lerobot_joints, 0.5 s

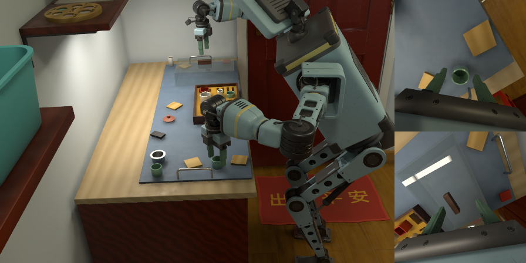R joints 140 50 -94 77 -81 101 38, 585 -376 155, 0 -1 -100, -18 -98 1, 72. L joints 123 83 -86 118 92 -93 -100, 416 426 48, 0 -1 -100, -70 71 -1, 62. Torso joints 319. Base. Camera 204 1681 931, 18 -84 -52, -98 -17 -7
{"right_j1.pos": 140.1, "right_j2.pos": 49.9, "right_j3.pos": -94.5, "right_j4.pos": 77.1, "right_j5.pos": -81.4, "right_j6.pos": 101.3, "right_j7.pos": 37.8, "right_grip.pos": 65, "left_j1.pos": 123.3, "left_j2.pos": 83.2, "left_j3.pos": -86.2, "left_j4.pos": 118.2, "left_j5.pos": 92.2, "left_j6.pos": -93.4, "left_j7.pos": -100.2, "left_grip.pos": 56, "t1.pos": 319.2, "forward.pos": 0.0, "left.pos": 0.0, "turn_left.pos": 0.0}

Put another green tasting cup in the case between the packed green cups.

{"right_j1.pos": 140.1, "right_j2.pos": 49.9, "right_j3.pos": -94.5, "right_j4.pos": 77.1, "right_j5.pos": -81.4, "right_j6.pos": 101.3, "right_j7.pos": 37.8, "right_grip.pos": 65, "left_j1.pos": 122.9, "left_j2.pos": 83.0, "left_j3.pos": -86.4, "left_j4.pos": 118.0, "left_j5.pos": 92.0, "left_j6.pos": -93.3, "left_j7.pos": -100.2, "left_grip.pos": 20, "t1.pos": 319.2, "forward.pos": 0.0, "left.pos": 0.0, "turn_left.pos": 0.0}
